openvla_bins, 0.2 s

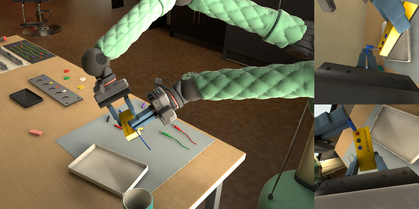R -97 47 974, 46 86 21, -88 47 2, 43. L -66 58 881, -83 54 -10, 34 66 67, 7. Camera 719, 0 -84 -54

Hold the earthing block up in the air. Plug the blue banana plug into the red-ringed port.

128 128 128 128 128 128 78 129 130 130 128 128 128 0
